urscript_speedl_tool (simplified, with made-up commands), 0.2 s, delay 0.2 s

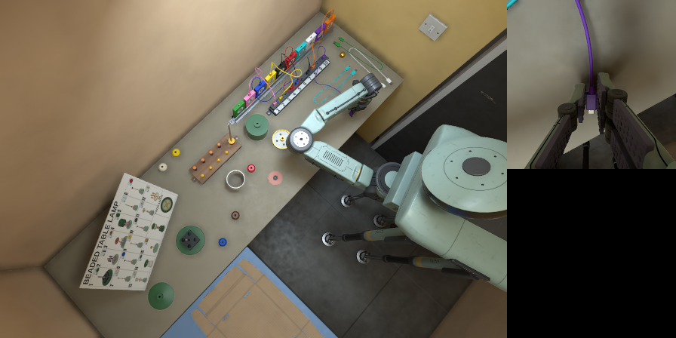R 474 1402 614, 0 100 0, 99 0 17, 12. Base. Camera 1440, 1 97 23, 100 -1 0

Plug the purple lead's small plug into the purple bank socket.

speedl(in_tool([0.098, -0.007, -0.164, 0.34, 0.52, -0.26]), a=5)
rq_move(255)
set_base([0.000, 0.000, 0.00])
